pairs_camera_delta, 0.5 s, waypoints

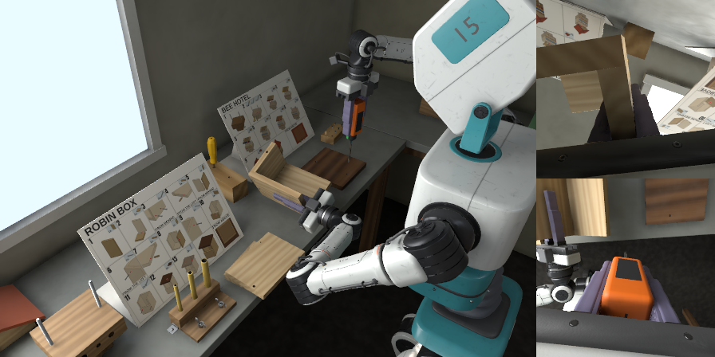R 256 -153 1301, 1 80 60, 77 -39 51, 42. L 37 47 1371, -76 -36 54, -56 79 -27, 18. Base. Camera 985, -1 -79 -61

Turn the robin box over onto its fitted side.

R: position x=+0 y=-1 z=-1 grip=-10 | L: position x=-10 y=+11 z=-11 rotation rx=-16.7 ry=-10.9 rz=+11.7 grip=-18
